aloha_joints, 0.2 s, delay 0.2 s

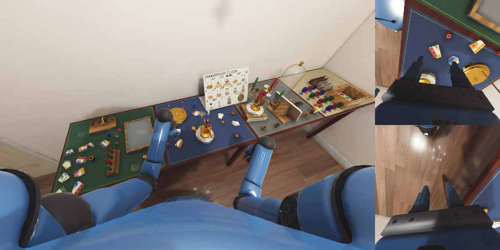R joints 31 2 102 0 -104 10, 394 -406 824, 0 0 -100, 66 75 0, 41. L joints -15 15 104 4 -113 -43, 512 86 934, 9 -9 -99, 86 50 4, 66. Torso joints 706. Base. Head -1 54. Camera 103 -1 1621, 58 -1 -81, -1 -100 0
[-0.262, 0.267, 1.824, 0.064, -1.977, -0.753, 0.71, 0.545, 0.034, 1.775, 0.001, -1.808, 0.175, 0.44, 0.706, 0.000, 0.000, 0.000, -0.010, 0.950]

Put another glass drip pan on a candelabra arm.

[-0.062, 0.091, 1.945, 0.058, -1.978, -0.741, 0.79, 0.545, 0.034, 1.775, 0.000, -1.808, 0.175, 0.44, 0.706, 0.000, 0.000, 0.000, -0.009, 0.950]
